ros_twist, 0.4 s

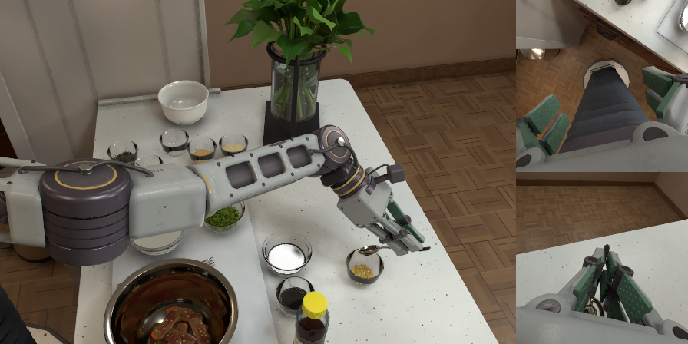R 597 -878 142, 14 -74 -66, -98 -18 0, 6. L 350 -50 347, 0 0 -100, 0 -100 0, 112. Camera -20 -975 851, 60 41 -69, 56 -83 0

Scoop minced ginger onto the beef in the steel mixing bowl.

right_twist: {linear: {x: -0.001, y: 0.000, z: 0.001}, angular: {x: -0.01, y: 0.00, z: 0.02}}
right_gripper: {position: 0.000}
left_twist: {linear: {x: -0.001, y: 0.001, z: 0.000}, angular: {x: 0.00, y: 0.00, z: 0.00}}
left_gripper: {position: 0.112}
